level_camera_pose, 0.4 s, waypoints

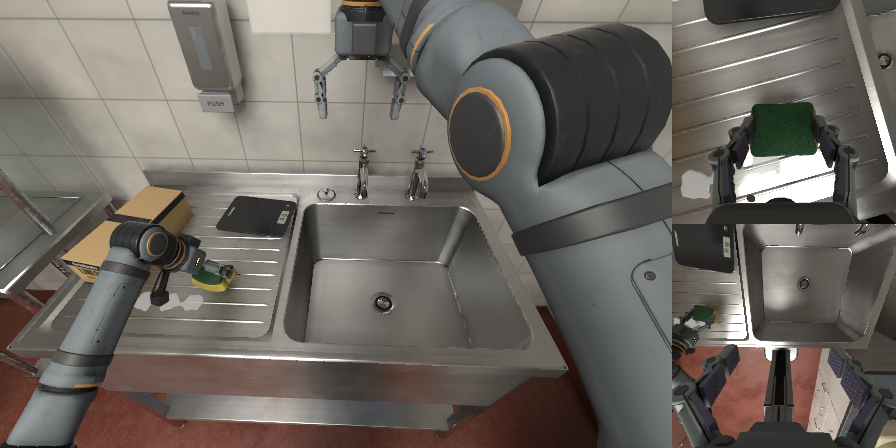R 38 195 467, 0 100 0, 100 0 -3, 106. L -305 559 423, 14 90 42, 96 -2 -28, 72. Camera 895, 0 69 73, 100 0 0
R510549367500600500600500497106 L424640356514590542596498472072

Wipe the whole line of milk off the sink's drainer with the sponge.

L409640351497590543600501504071
